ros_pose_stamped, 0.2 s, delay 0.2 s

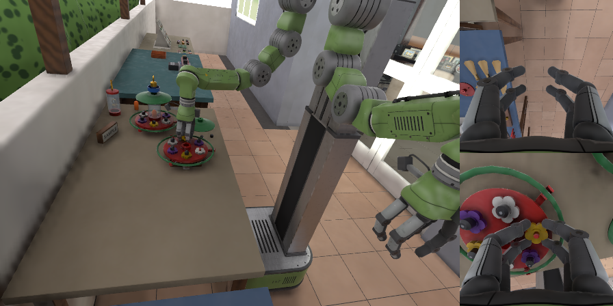R 491 -56 65, 1 1 -100, -29 -96 -1, 17, tips 19 -16 146, 18 17 146, -18 17 146, -18 -17 146. L 134 655 269, 0 0 -100, -100 3 0, 36, tips 18 26 146, 18 -26 146, -18 -26 146, -18 26 146. Base. Camera 544 878 611, -22 -81 -54, -97 18 13
right_pose: {position: {x: 0.4908, y: -0.0561, z: 0.0649}, orientation: {x: -0.989, y: 0.149, z: -0.003, w: 0.004}}
right_gripper: {position: 0.0165}
right_thumb: {thumb_x: 0.0187, thumb_y: -0.0159, thumb_z: 0.1462}
right_index: {index_x: 0.0184, index_y: 0.0167, index_z: 0.1461}
right_middle: {middle_x: -0.0184, middle_y: 0.0169, middle_z: 0.1457}
right_ring: {ring_x: -0.0184, ring_y: -0.0170, ring_z: 0.1458}
left_pose: {position: {x: 0.1337, y: 0.6548, z: 0.2689}, orientation: {x: 0.696, y: -0.718, z: 0.000, w: 0.001}}
left_gripper: {position: 0.0357}
left_thumb: {thumb_x: 0.0184, thumb_y: 0.0257, thumb_z: 0.1464}
left_index: {index_x: 0.0184, index_y: -0.0259, index_z: 0.1464}
left_middle: {middle_x: -0.0184, middle_y: -0.0260, middle_z: 0.1464}
left_ring: {ring_x: -0.0184, ring_y: 0.0259, ring_z: 0.1464}
base: {forward: 0.0000, left: 0.0000, turn_left: 0.000}

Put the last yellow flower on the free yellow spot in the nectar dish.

right_pose: {position: {x: 0.4906, y: -0.0560, z: 0.0662}, orientation: {x: -0.989, y: 0.149, z: -0.003, w: 0.004}}
right_gripper: {position: 0.0206}
right_thumb: {thumb_x: 0.0189, thumb_y: -0.0186, thumb_z: 0.1464}
right_index: {index_x: 0.0184, index_y: 0.0192, index_z: 0.1460}
right_middle: {middle_x: -0.0184, middle_y: 0.0193, middle_z: 0.1458}
right_ring: {ring_x: -0.0184, ring_y: -0.0198, ring_z: 0.1458}
left_pose: {position: {x: 0.1338, y: 0.6549, z: 0.2688}, orientation: {x: 0.696, y: -0.718, z: 0.000, w: 0.001}}
left_gripper: {position: 0.0361}
left_thumb: {thumb_x: 0.0184, thumb_y: 0.0258, thumb_z: 0.1464}
left_index: {index_x: 0.0184, index_y: -0.0258, index_z: 0.1466}
left_middle: {middle_x: -0.0184, middle_y: -0.0258, middle_z: 0.1466}
left_ring: {ring_x: -0.0184, ring_y: 0.0257, ring_z: 0.1465}
base: {forward: -0.0002, left: 0.0000, turn_left: 0.000}
